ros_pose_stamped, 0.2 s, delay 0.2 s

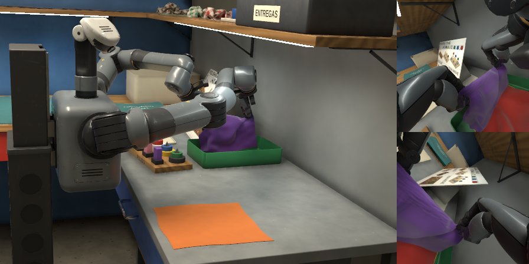R 683 225 161, 37 11 -92, 22 95 20, 0, tips 14 42 121, 23 46 123, 6 54 122, -14 43 56. L 518 235 154, 43 -2 -90, -45 -87 -19, 0, tips 17 -36 123, 24 -50 125, 6 -45 123, -14 -43 56. Base. Camera -149 -1466 549, 34 91 -24, 94 -34 5
right_pose: {position: {x: 0.6825, y: 0.2255, z: 0.1614}, orientation: {x: 0.128, y: 0.972, z: 0.081, w: 0.181}}
right_gripper: {position: 0.0000}
right_thumb: {thumb_x: 0.0138, thumb_y: 0.0415, thumb_z: 0.1215}
right_index: {index_x: 0.0234, index_y: 0.0459, index_z: 0.1234}
right_middle: {middle_x: 0.0056, middle_y: 0.0541, middle_z: 0.1220}
right_ring: {ring_x: -0.0136, ring_y: 0.0433, ring_z: 0.0561}
left_pose: {position: {x: 0.5184, y: 0.2345, z: 0.1538}, orientation: {x: -0.943, y: 0.247, z: -0.217, w: 0.044}}
left_gripper: {position: 0.0000}
left_thumb: {thumb_x: 0.0175, thumb_y: -0.0364, thumb_z: 0.1235}
left_index: {index_x: 0.0237, index_y: -0.0497, index_z: 0.1246}
left_middle: {middle_x: 0.0056, middle_y: -0.0450, middle_z: 0.1227}
left_ring: {ring_x: -0.0136, ring_y: -0.0428, ring_z: 0.0561}
base: {forward: 0.0000, left: 0.0000, turn_left: 0.000}

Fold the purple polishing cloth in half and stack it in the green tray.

right_pose: {position: {x: 0.6879, y: 0.2213, z: 0.1437}, orientation: {x: 0.129, y: 0.971, z: 0.085, w: 0.181}}
right_gripper: {position: 0.0003}
right_thumb: {thumb_x: 0.0203, thumb_y: 0.0660, thumb_z: 0.1093}
right_index: {index_x: 0.0223, index_y: 0.0312, index_z: 0.1161}
right_middle: {middle_x: 0.0056, middle_y: 0.0457, middle_z: 0.1176}
right_ring: {ring_x: -0.0134, ring_y: 0.0427, ring_z: 0.0564}
left_pose: {position: {x: 0.5237, y: 0.2317, z: 0.1345}, orientation: {x: -0.943, y: 0.247, z: -0.217, w: 0.044}}
left_thumb: {thumb_x: 0.0214, thumb_y: -0.0691, thumb_z: 0.1076}
left_index: {index_x: 0.0226, index_y: -0.0306, index_z: 0.1153}
left_middle: {middle_x: 0.0056, middle_y: -0.0340, middle_z: 0.1159}
left_ring: {ring_x: -0.0134, ring_y: -0.0422, ring_z: 0.0566}
base: {forward: -0.0002, left: 0.0000, turn_left: 0.000}
